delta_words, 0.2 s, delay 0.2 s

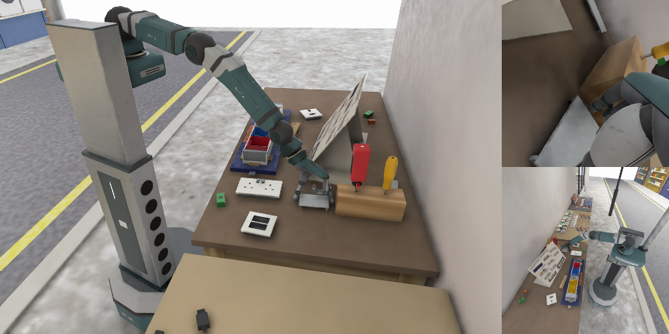R 181 668 843, -5 95 -31, 99 0 -17, 70, tips 15 -11 123, 15 103 125, 6 44 74. Base. Camera 688, -2 54 84, 100 3 0

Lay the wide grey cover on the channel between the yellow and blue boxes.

R down 6 away 1 open 1t501500500i500501500m500500500 B500500500
